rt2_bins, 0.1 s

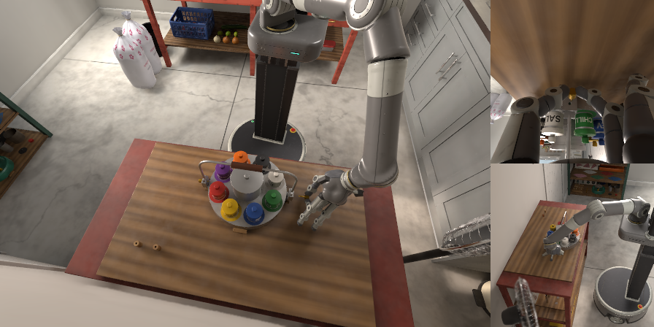R 615 275 60, 5 -44 -90, 99 11 0, 8, tips 0 -16 175, 30 103 173, 0 15 178, -30 103 173. Base. Camera 969 148 834, -47 -16 -87, -29 96 -2

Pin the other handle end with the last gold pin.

0 128 128 128 128 128 128 255 128 128 128 128 128 128 128 128 128 128 128 128 128 128 128
